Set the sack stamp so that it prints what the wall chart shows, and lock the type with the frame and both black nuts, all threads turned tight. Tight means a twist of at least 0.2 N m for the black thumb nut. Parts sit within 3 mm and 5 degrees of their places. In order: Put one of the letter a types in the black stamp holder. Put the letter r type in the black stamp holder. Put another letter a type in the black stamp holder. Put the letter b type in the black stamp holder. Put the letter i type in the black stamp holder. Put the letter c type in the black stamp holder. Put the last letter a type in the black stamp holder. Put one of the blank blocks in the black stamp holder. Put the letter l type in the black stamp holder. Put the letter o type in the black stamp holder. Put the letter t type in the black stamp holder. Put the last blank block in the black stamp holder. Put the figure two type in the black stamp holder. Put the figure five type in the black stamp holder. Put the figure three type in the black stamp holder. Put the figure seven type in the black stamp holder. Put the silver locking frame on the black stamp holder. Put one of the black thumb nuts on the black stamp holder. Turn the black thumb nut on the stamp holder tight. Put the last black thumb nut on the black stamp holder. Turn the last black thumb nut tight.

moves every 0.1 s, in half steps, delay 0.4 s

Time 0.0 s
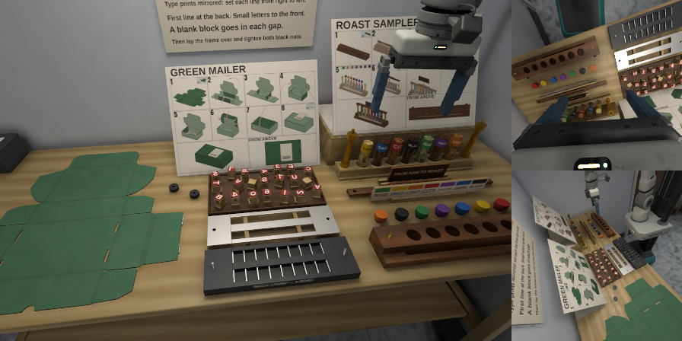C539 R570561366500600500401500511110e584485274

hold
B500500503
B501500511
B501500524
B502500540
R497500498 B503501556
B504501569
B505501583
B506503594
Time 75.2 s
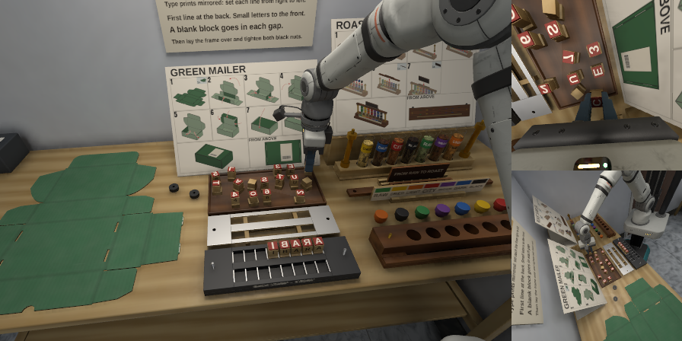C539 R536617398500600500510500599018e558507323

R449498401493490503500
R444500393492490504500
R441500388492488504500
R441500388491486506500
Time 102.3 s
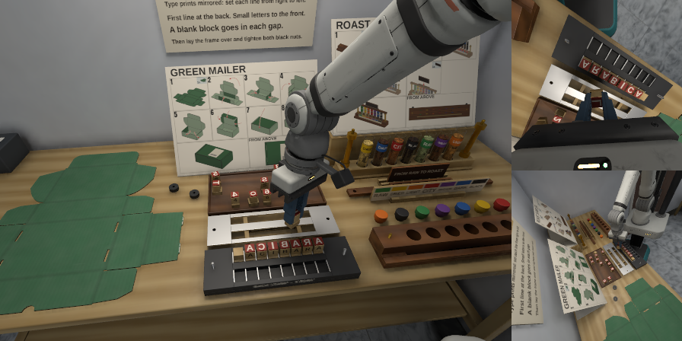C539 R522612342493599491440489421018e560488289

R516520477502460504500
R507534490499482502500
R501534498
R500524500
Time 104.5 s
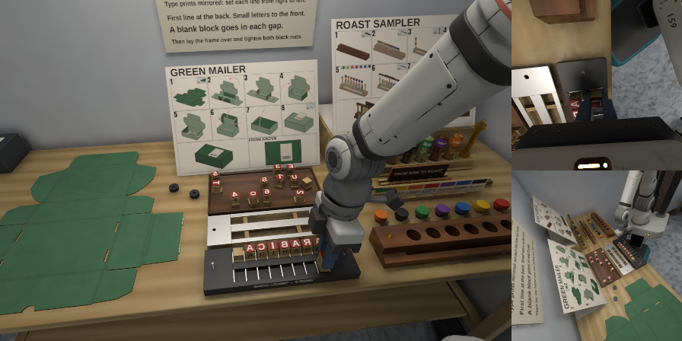C539 R533622328493599491510491401018e563487286

hold
R500502500
hold
hold
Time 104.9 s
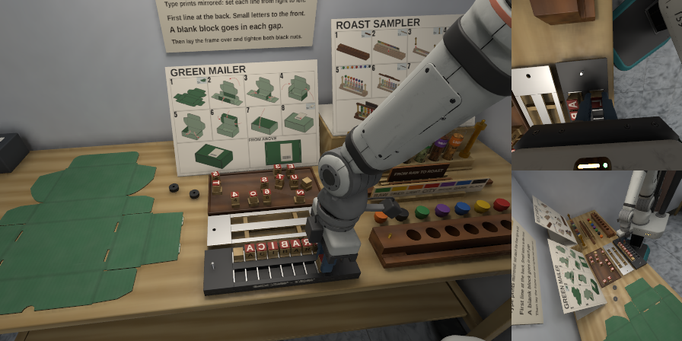C539 R532624327499600500510500401018e561487284

R500500500
hold
hold
hold
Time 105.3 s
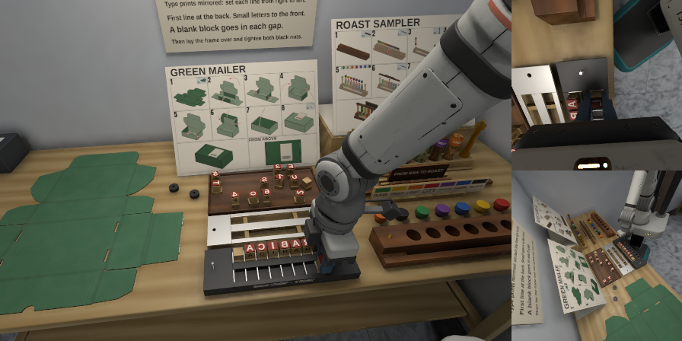C539 R532624327500600500510500401018e561487284

R500500500500500500510
hold
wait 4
R500496500
R500486500
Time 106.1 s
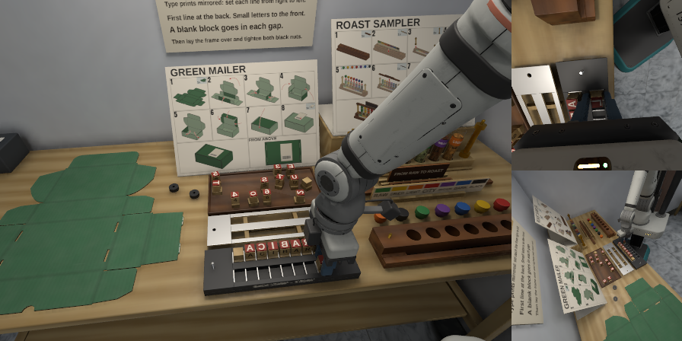C539 R532624327500600500510500401028e561487284

R500472500500502500497
R498458503500504500500
R490458515500512500500
R475474534500528500500
R460490555500548500500
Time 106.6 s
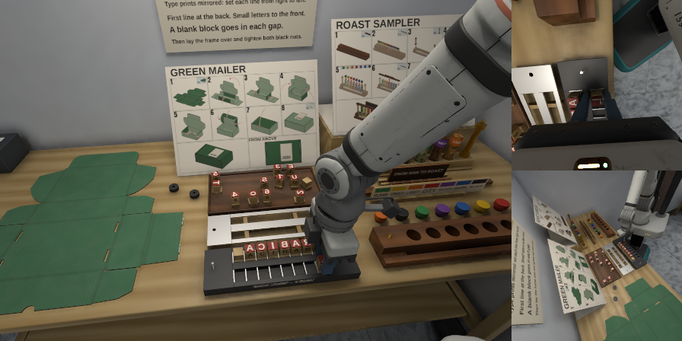C539 R532621327500600500510500400028e562486282

R444498576500566500500
R435500589500580500500
R430500597500588500500
R429500599500590500500
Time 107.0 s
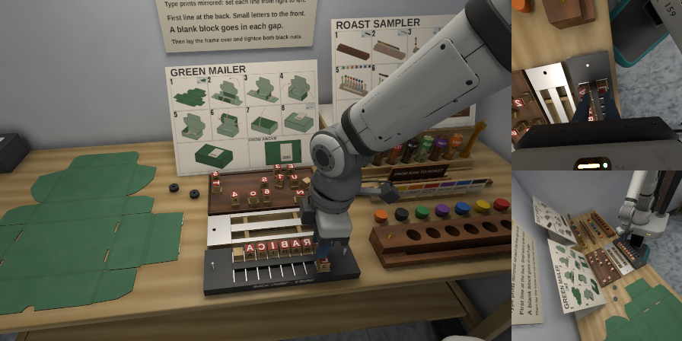C539 R527615334500600500490500401025e562486282

R429498599502592501500
R431500596502588501500
R438504586502576501500
R449510569502560501500
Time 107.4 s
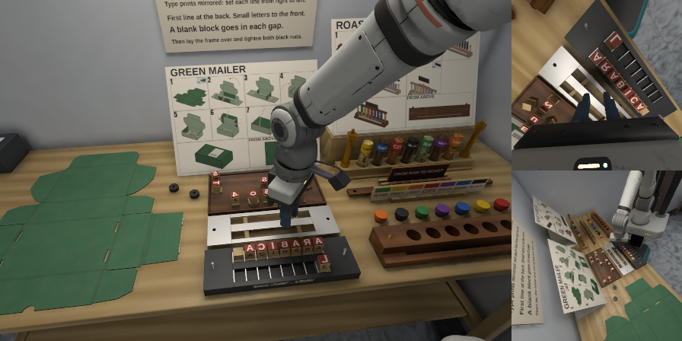C539 R513615354501600500434500425025e552493297

R466512547502542501500
R482512527502524501500
R493506510502510501500
hold
